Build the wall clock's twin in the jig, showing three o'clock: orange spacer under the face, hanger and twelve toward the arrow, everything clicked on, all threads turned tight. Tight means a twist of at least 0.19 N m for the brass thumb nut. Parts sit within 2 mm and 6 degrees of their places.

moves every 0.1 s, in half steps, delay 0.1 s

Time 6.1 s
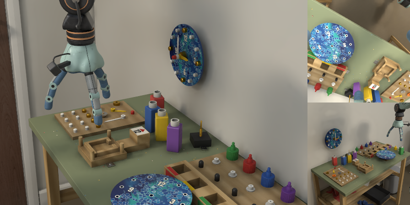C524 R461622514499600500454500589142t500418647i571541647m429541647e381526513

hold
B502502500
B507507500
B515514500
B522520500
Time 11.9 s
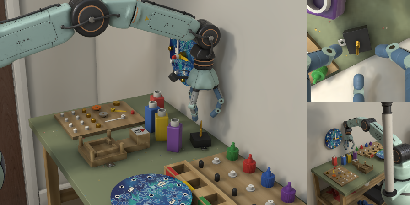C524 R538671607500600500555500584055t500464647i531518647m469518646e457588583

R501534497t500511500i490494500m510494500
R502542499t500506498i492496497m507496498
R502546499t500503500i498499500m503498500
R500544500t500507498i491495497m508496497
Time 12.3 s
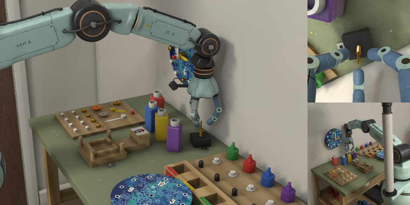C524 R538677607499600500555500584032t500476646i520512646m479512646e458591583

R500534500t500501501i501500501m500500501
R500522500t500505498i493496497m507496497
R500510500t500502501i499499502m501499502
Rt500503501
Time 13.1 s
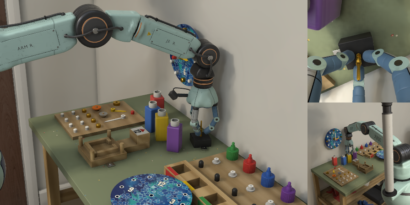C524 R538685607500600500555500584014t500485647i513507647m486508647e459595584

Rt500505500i495497500m504497500
Rt500505500i495497500m505497500
Rm505497500
Rt500507496i491495494m508495495
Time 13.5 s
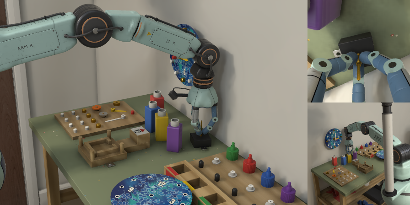C524 R538685607500600500555500584004t500490647i509505648m490505648e459595584

Rt500514491i481489486m518490487
Rt500521486i474485478m526485478
hold
R500498500m525486480
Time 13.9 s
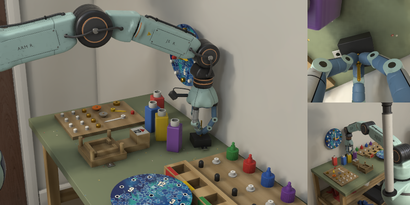C524 R538685607500600500555500584001t500492646i507504646m492504646e459595584

R500488500
R500474500
R500454500
R497436499500496500500
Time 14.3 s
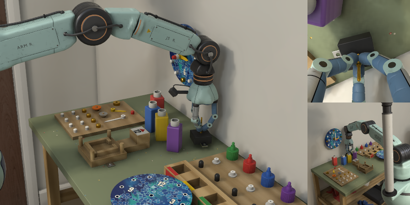C524 R538681607500600500555500584001t500492646i507504646m492504646e459594584

R490418499500482500500
R476406498500464500500
R454408496500448500500
R437420494500438500500
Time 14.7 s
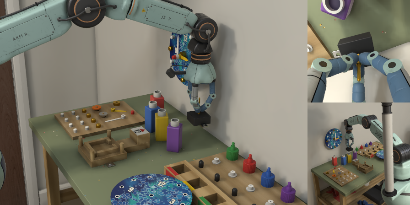C524 R534663607500600500538500592001t500492646i507504646m492504646e455581583

R426436491498432501500
R420450488498432501500
R417462487498432501500
R418470485499432503500
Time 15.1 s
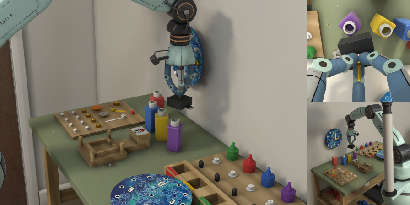C524 R518650605501600500489500599001t500492646i507504646m492504646e442559581

R417476483499432503500
R418480482498432501500
R414484478498430501500
R410490475499430503500
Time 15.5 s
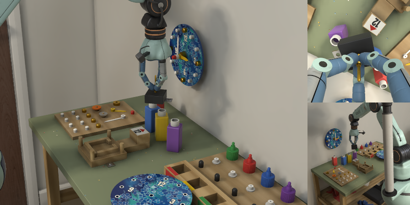C524 R502646602501600500447500585001t500492646i507504646m492504646e428544577

R405496471499432503500
R403502467498436501500
R404510465500444500500
R406520464501454502500
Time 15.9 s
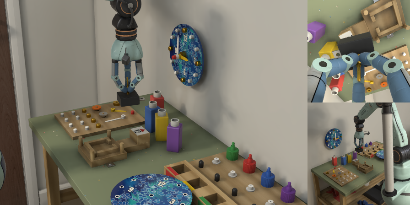C524 R479645595501600500410501544001t500492646i507504646m492504646e413533573

R419534466499472503500
R434548468
R459560480
R482570492
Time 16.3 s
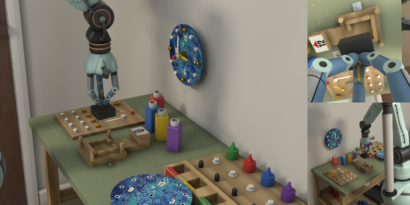C524 R462654588500600500404500527001t500492646i507504646m492504646e404529569

R497574499
R501572502
R500558500
R500540500
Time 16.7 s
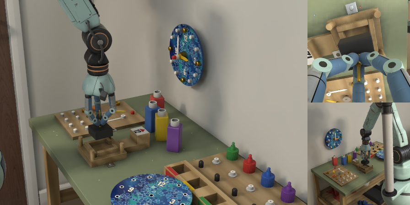C524 R461668588499600500404499528001t500492646i507504646m492504646e414534573

R500520500
hold
hold
R500502496500502500500
R502508495
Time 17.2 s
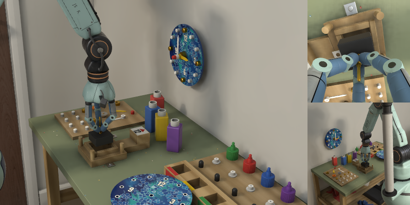C524 R461673588499600500404500528001t500492646i507504646m492504646e418536574

R500510496500502500500
R499510498
R500510500
R503508501
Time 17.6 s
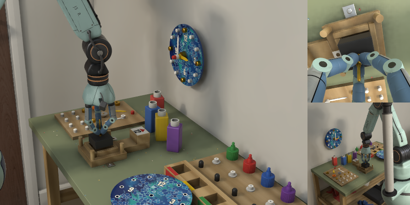C524 R461675587499600500404499529001t500492646i507504646m492504646e419537574

R501504502
R498502501
R497502499
R499502498
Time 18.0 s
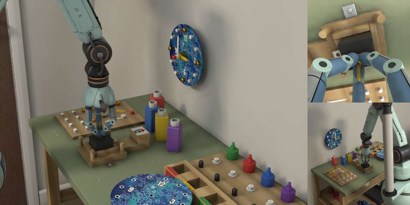C524 R461676587500600500404500529001t500492646i507504646m492504646e420538575

R501504497
R502504499
R500508500
R500514500
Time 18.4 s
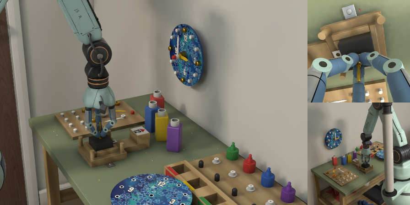C524 R461677587500600500404500529001t500492646i507504646m492504646e421538575

R500514500t500518489i476485481m525485480
R502512499
R502506499
hold
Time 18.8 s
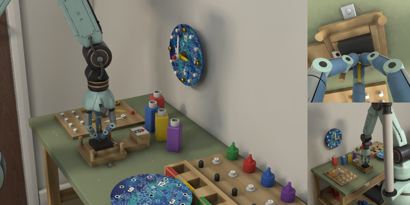C524 R461679587499600500404499529001t500492646i507504646m492505646e423540575

hold
Rt500514492i481488487m520488486
Rt500505497i493496496m507496496
Rt500499500i501500500m499500500
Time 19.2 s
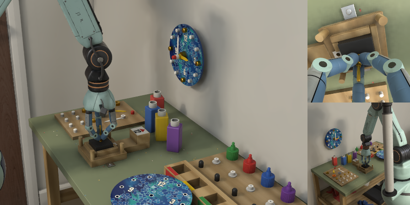C524 R461680587499600500404500529001t500492646i507504646m492505646e423540575

Rt500497500i502502500m497502500
Rt500496500i504502500m496502500
Rt500487500i512507500m489507500
Ri511507500m491506500
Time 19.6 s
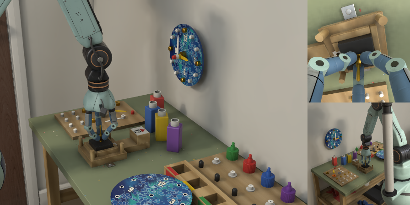C524 R461680587500600500404500529008t500488646i510505647m489506646e423540575

Rt500493500i508505500m494504500
Rt500498500i503502500
hold
R500498500t500494500i505503500m495503500
R500484500t500493500i506503500m494503500
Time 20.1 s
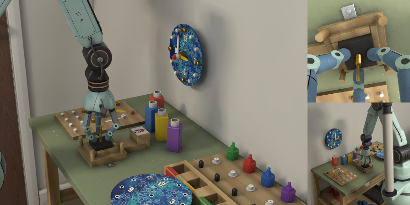C524 R461680587500600500404500529030t500477646i520512647m480511646e423540575

R500468500m495503500
R500454500
R499448503
R496456518500504500500
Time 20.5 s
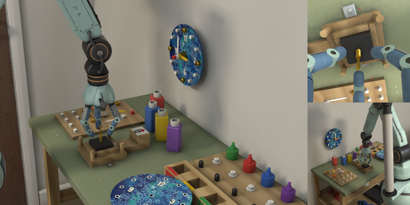C524 R461675587500600500404500529042t500471646i525514647m475514646e418536574

R492468539500508500500
R490476568500516500500
R486482589500524500500
R484490601500532500500
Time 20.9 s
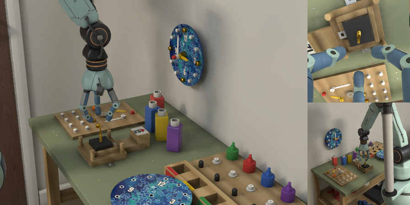C524 R460666595500600500407500535043t500470646i526515647m474515646e412533575

R483496604503536501500
R484500601503538501500
R484504598503538501500
R484508594501538502500
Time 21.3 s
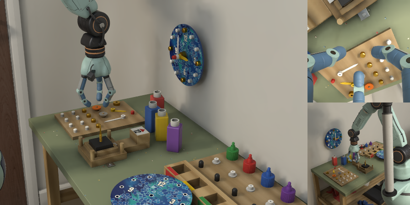C524 R457664617500600500419500558043t500470646i526515647m474515646e411535583

R483510597501538502500
R484512601503538501500
R483518604502538499500
R482528602502536499500
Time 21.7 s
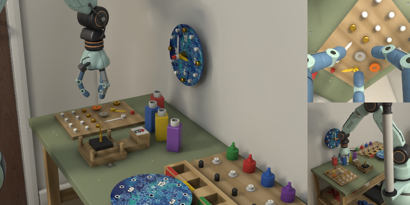C524 R454666638500600500438500579043t500470646i526515647m474515646e413541594

R484536598503530501500
R488544576503518501500
R492550551502508499500
R496546525
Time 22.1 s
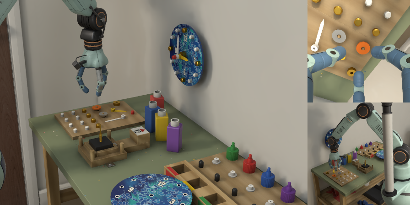C524 R450674658500600499456500590043t500470646i526515647m474515646e415551607

R499538507
R502522499
hold
R500500500
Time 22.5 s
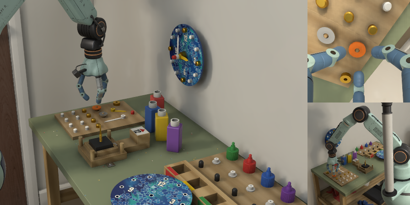C524 R450681662500600500457500590043t500470646i526515647m474515646e417556612

hold
R500500500
R502508499
R503514501
R503520501
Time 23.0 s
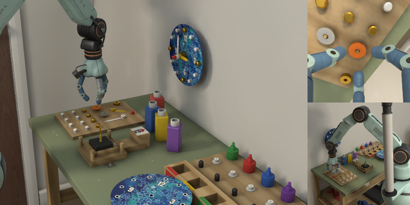C524 R450682662500600500457500590043t500470646i526515647m474515646e417556612

R501524502
R500524500
R500516500
R500508500
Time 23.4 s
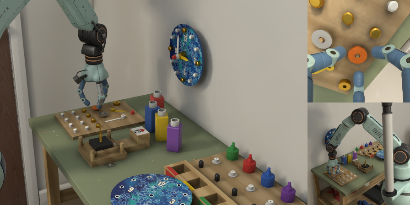C524 R450687662500600500457500590043t500470646i526515647m474515646e419559614

hold
hold
Rt500505500i495498500m504498500
hold
Rt500505500i495497500m504498500
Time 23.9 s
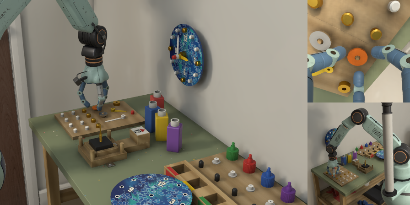C524 R450688662500600500457500590041t500471646i525514647m475515646e419560614

Rt500504500i495497500m504497500
Rt500504500i496497500m504497500
Rt500504500i495497500m504497500
Rt500504500i495497500m504498500
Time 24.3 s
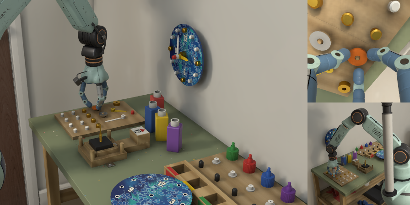C524 R450688662500600500457500590028t500478646i519511647m480511647e419560614

Rt500504500i495497500m504498500
Rt500504500i495497500m504498500
Rt500505500i495497500m504498500
Rt500502500i495497499m504497500
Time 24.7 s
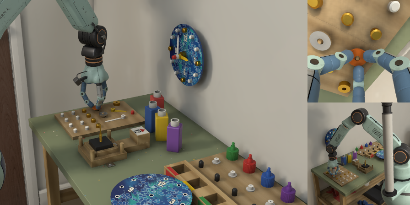C524 R450688662500600500457500590017t500483646i514508647m485509647e419560614

Rt500499500i494496499m501500500
Rt500503499i495497498m504498498
Rt500507497i491495495m509495495
Rt500511495i487493492m513493493
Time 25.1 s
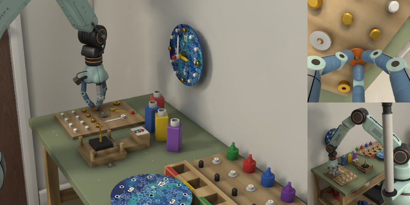C524 R450688662500600500457500590016t500483647i512507648m485508647e419559614

Rt500512495i486492491m514492492
R502500499
R502490499
R502474499
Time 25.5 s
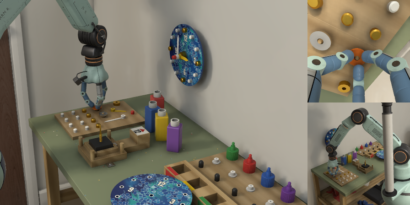C524 R450688662500600500457500590015t500483647i512507648m485508647e419559614

R502452492500504500500
R503436477500510500500
R507428452500516500500
R511430427498522501500
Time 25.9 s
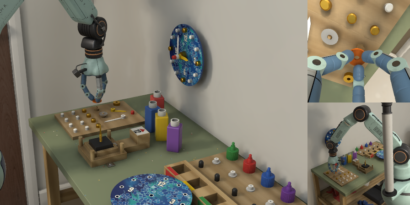C524 R451679660500600500460500592015t500483647i512507647m485508647e417553609

R513440410499526503500
R516450402500530500500
R517462396500532500500
R517470396498532501500
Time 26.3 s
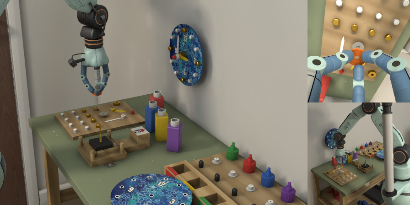C524 R453665641500600501478499598015t500483647i512507647m485508647e413541595

R518476393498532501500
R519480391498532501500
R518488389498530501500
R518494389497528499500
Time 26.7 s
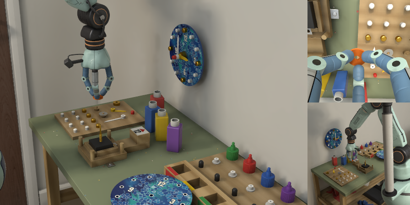C524 R456660621500600501499499600015t500483647i512507647m485508647e409534581

R516500394497524499500
R516508402498520501500
R513516421
R511524446
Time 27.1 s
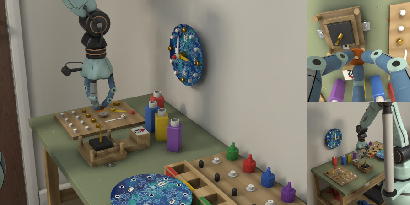C524 R460659595500600501521499598015t500483647i512507647m485508647e408531573

R505530472497500499500
R502530492
R501518497
R500506500
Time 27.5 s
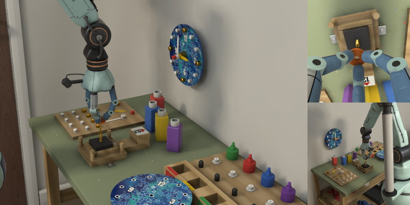C524 R461665588500600500522500598015t500483647i512507647m485508647e412532572

hold
hold
R500506500
R498510501
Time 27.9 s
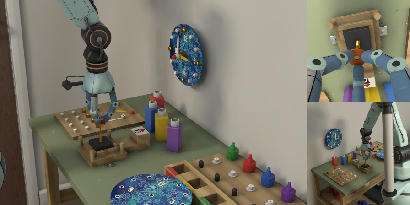C524 R461666587500600500522500598015t500483647i512507647m485508647e412533572

R498516501
R500520500
R500520500
R500520500
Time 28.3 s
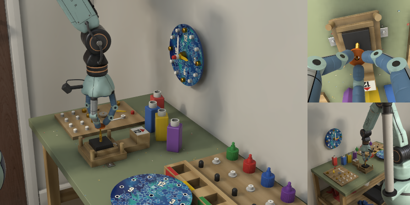C524 R461669588500600500522500598015t500483647i512507647m485508647e415534573

R500520500
R500520500
R503514501
R501508502
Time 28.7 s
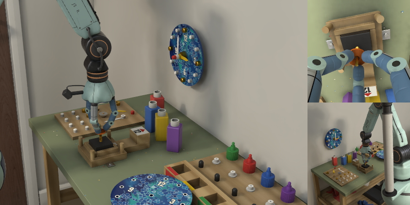C524 R461673588500600500522500598015t500483647i512507647m485508647e418536574

R499504503
R498504501
R499504498
R498502497
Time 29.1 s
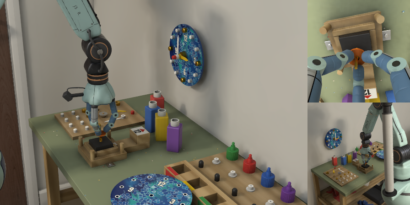C524 R461675588500600500522500598015t500483647i512507647m485508647e419537575

R501502497
R502504499
R503512501t500509496i490494494m510494494
R501520502
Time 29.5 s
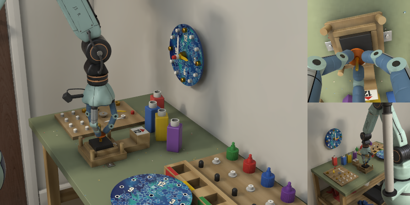C524 R461676587500600500522500598015t500483647i512507647m485508647e419537575

R498524501
R498522501
R500516500
R500508500
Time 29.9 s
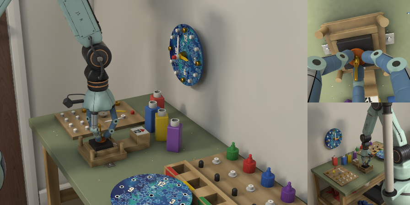C524 R461680588500600500522500598016t500483647i512507647m485508647e423540576

R500504500
Ri488493494m512493494
Rt500510495i487492492m513493493
Rt500511495i486491492m515492493
Rm514492493
Rt500505497i493495495m508496495
Rt500495499i505502498m498502498
Rt500488499i513507499m490506499
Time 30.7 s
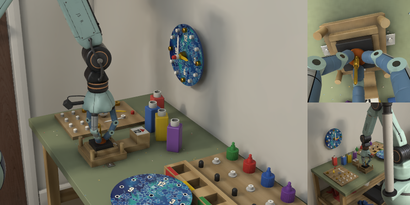C524 R461681588500600500522500598016t500483647i512507647m485508647e423540576

Rt500486500i515508500m488507500
Rt500488501i511506501m491505501
Rt500496501i505503501
Rt500500501
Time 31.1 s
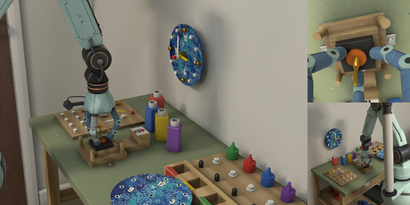C524 R461681588500600500522500598042t500470646i525514646m475514646e424541576

R500496500t500502500
R500482500
R500464500
R500448500
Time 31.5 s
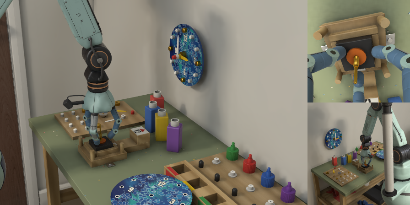C524 R461680588500600500522500598044t500470647i526515647m474515646e423540576

R501440497t500505500i495497500m504498500
R501450490
R501466481499504503500t500505500i495497500m504498500
R503480469500520512500t500501500i498499499m501500500
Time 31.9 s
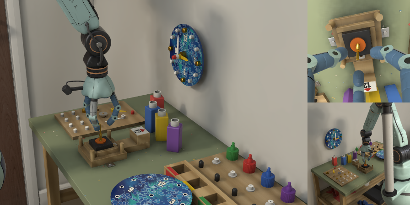C524 R461669587500600500522500598039t500473647i524514647m476514646e414534572

R506488453501538518500t500504499i494497498m505497499
R507494443500552525500t500501500i499499500m502499500
R507498439502560531500t500503499i496498499m504498499
R508500440502564531500t500500501i501501501m500500501
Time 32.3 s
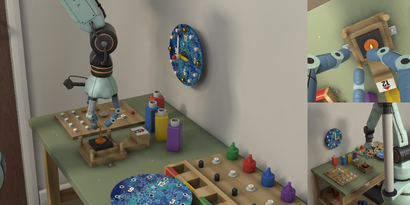C524 R461665578488599502546504589028t500477646i519511646m480512646e416534568

R507502443502564531500
R503502445504564532500
R503504445506564531500
R504504447506564531500
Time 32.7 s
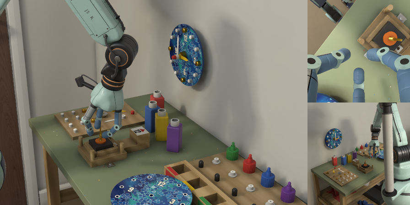C524 R462665566469594516580517558029t500477647i519511647m480512647e426539561

R504504450508564530500
R502506451509564532500
R502506451511564531500
R503506452511564528500
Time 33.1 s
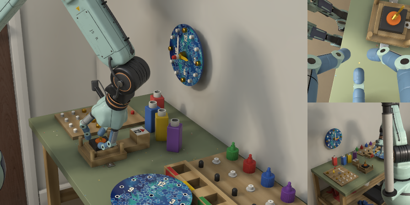C524 R462665555461583539592535517029t500477647i519511647m480512647e434546549

R500506452514564529500
R500508452516564528500
R500508452518564527500
R498508453519562526500
